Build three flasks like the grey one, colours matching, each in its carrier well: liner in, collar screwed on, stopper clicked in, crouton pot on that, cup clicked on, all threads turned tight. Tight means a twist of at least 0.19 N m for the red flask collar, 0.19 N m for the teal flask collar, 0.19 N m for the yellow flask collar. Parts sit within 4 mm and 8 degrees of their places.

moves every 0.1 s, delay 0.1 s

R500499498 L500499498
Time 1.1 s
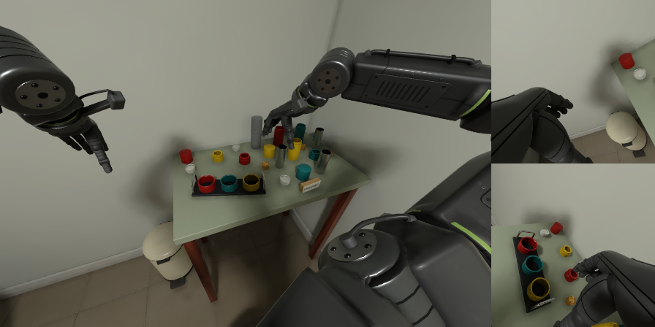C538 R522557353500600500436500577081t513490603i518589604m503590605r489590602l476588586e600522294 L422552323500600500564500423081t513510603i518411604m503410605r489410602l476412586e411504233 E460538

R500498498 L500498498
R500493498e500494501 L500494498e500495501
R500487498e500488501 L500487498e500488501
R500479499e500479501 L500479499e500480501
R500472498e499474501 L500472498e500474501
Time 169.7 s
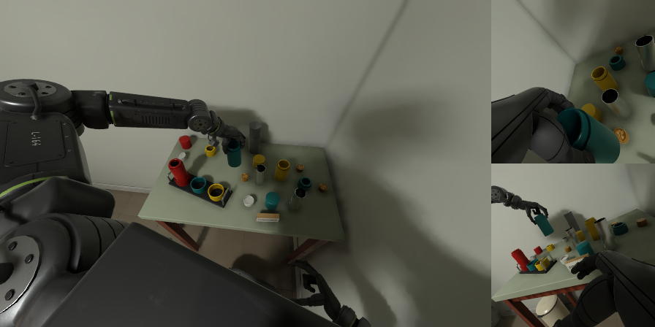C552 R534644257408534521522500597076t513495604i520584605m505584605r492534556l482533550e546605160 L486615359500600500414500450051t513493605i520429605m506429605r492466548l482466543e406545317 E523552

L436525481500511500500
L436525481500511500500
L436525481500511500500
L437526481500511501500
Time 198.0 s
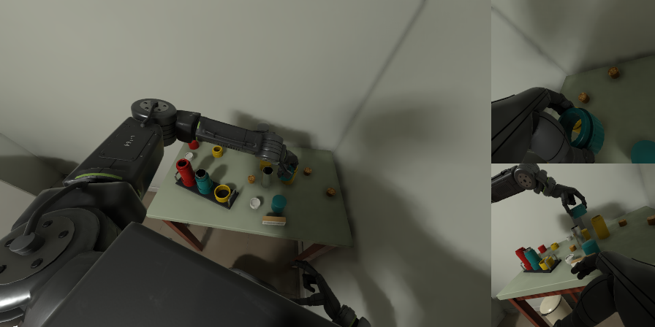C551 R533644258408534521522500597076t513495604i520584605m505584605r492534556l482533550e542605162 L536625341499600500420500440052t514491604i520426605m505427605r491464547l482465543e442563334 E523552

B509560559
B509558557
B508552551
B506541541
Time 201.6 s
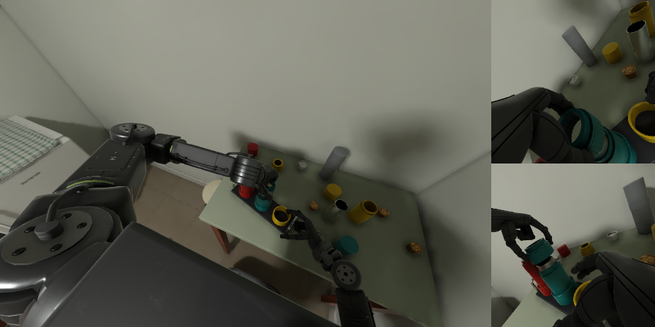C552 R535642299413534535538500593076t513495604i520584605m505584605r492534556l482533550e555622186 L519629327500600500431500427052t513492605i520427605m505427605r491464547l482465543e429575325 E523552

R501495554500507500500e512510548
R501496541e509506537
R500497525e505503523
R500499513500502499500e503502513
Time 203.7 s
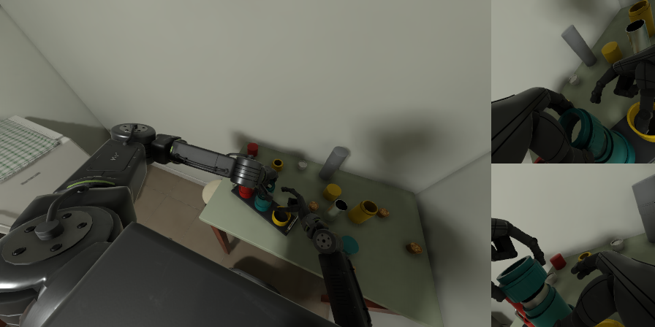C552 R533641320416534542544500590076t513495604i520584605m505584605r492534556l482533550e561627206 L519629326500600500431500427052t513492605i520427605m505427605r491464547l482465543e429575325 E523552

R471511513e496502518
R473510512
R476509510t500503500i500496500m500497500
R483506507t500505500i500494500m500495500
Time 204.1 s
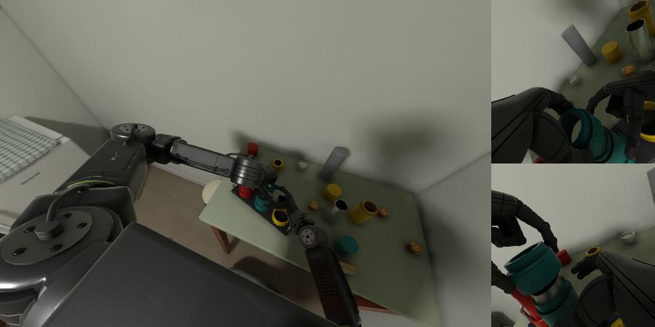C552 R523645324416534542544500590076t513495604i520584605m505584605r492534556l482533550e560627211 L519629326500600500431500427052t513492605i520427605m505427605r491464547l482465543e429575325 E523552

R490503503500501500500t500505500i500494500m500495500
Rt500504500i500495500m500495500
Rt500505500i500494500m500495500
Rt500505500i500494500m500495500
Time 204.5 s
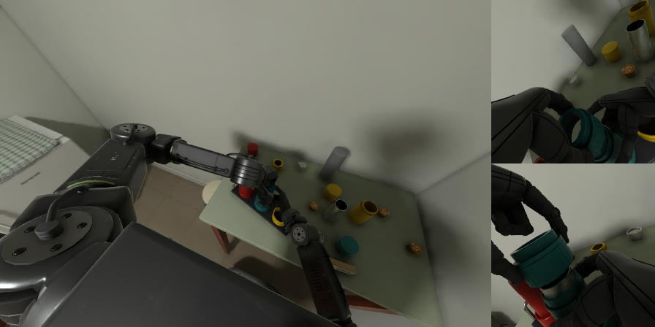C552 R519647326416534542545500589065t513500605i520577605m505578605r492534556l482533550e557628213 L519629326500600500431500427052t513492605i520427605m505427605r491464547l482465543e429575325 E523552

R501500499t500505500i500494500m500495500 L501500499
Rt500505500i500494500m500495500
Rt500499500i500499500m500495500
Rt499500500m500499500
Rt500512500i500494500m500496500r500500499
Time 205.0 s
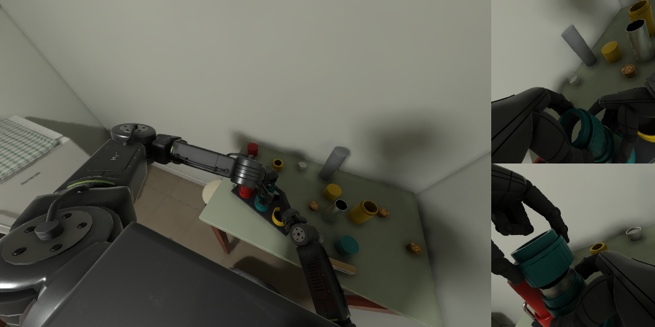C552 R519647326416534542545500589055t513503605i520571605m505571605r492534556l482533550e557628213 L519629326500600500431500427052t513492605i520427605m505427605r491464547l482465543e429575325 E523552

Rt501525497i499489499m500491498r500500497l500500498
Rt502533494i499484498m500486497
hold
Rt502532494i499483498m499484497r500500498l501500498
Rr500500498
R500499499r500500498l501500498 L499502498t502473495i498514500m500513498
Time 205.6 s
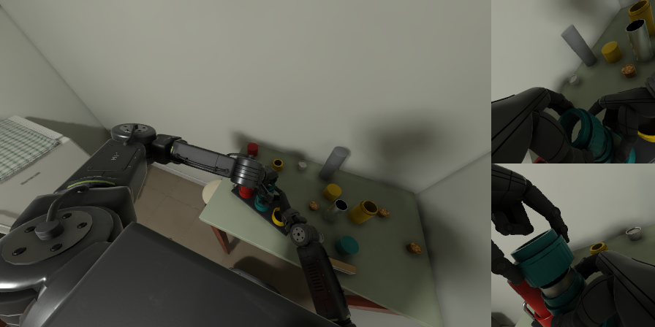C552 R519647326416534542545500589051t513507605i520570605m505571605r492533552l482533547e557628213 L519629326500600500431500427052t513492605i520427605m505427605r491464547l482465543e429575325 E523552

L498505498501500501500t502474495i499513499
Rr500500498l500500498 L497509498t501475495
L498511498i499513499
L499512498t501476496
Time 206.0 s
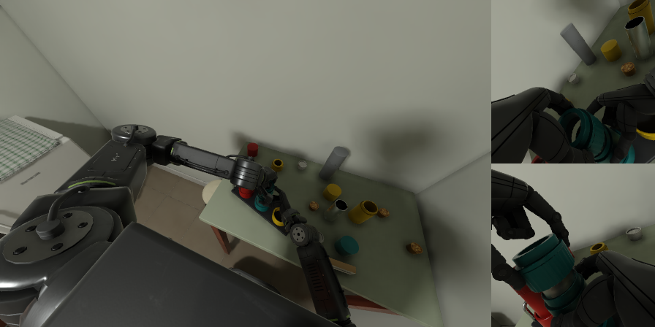C552 R519647326416534542545500589051t513506605i520570605m505571605r492533550l482533545e557628213 L518631326499600501431500427052t513492604i520427605m505427605r491464547l482465543e429576325 E523552

Rt502532493r500501498l500501499 L500512498m500512498
L500512499
L500510499500502500500
L500507499501511500500
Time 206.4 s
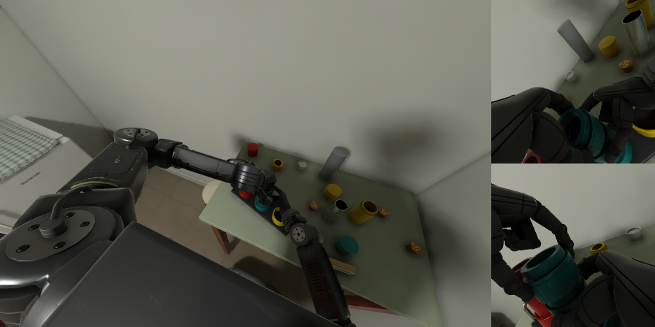C552 R519647326416534542545500589051t513507605i520570605m505571605r492534548l482534544e557628213 L518635326499600501431500427052t512492604i519427605m505427605r491464547l482465543e429578324 E523552

L500504499500523500500
L500502499500540500500e485476503
L499501499499553500500
L499501500499560500500
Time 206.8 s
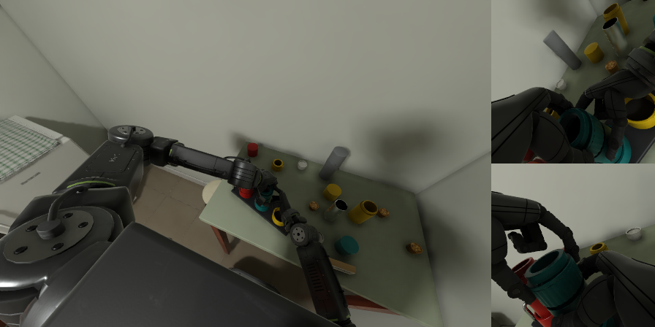C552 R519647326416534543545500589051t513507605i520570605m505571605r492534548l482534544e557628213 L518636326498600501415499447052t512492604i519427605m505427605r491464547l482465543e427576324 E523552

L499501500499562499500
L499500502500560499500
L500500503500558499500
L501500503500558499500
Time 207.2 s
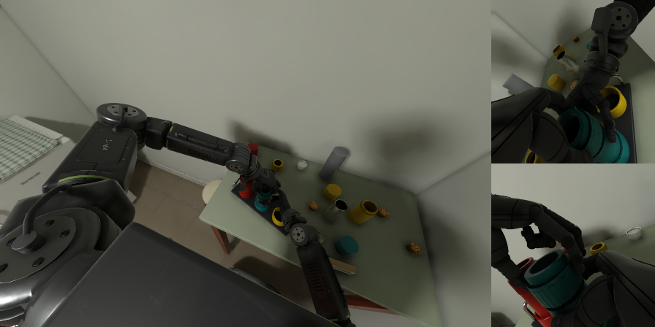C552 R519647326416534542545500589051t513506604i520569605m505570605r492534548l482534544e557628213 L518636326499600501400499508052t511491604i519427605m505427605r491464547l482465543e427563327 E523552

L502500502499562499500
L502499501499566499500e535518506
L502499500498569499500
L502499499498567499500e551511507
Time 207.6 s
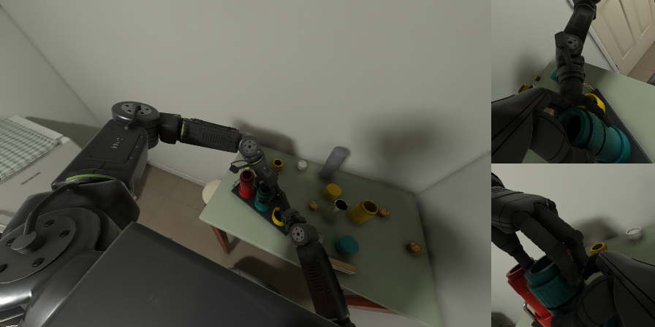C552 R519647327416534543545500589051t513507604i520570605m505570605r492534548l482534544e556628213 L518636327500600502424498565052t514491604i519426605m505427605r491464547l482465543e434564330 E523552

L502499498498559499500
L502499498499546500500t499486498i499508500m501508499e541499504
L501499499500530500500t500498500i500501500m500501500e529494503
Lt500501500i500499500m500499500
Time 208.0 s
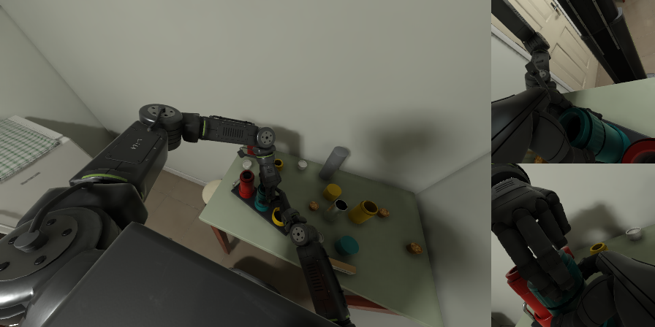C552 R519647326416534543545500589051t513506604i520569605m505570605r492534548l482534544e556628213 L519636327502600500474500597053t514492604i519426605m505427605r491464547l482465543e447566331 E523552

L500499499t500501500i500498500m500499500
Lt500501500i500498500m500498500
Lt500502500i500498500m500498500
L500499499500497500500t499509500i500493500m500493500r500500501l500501502
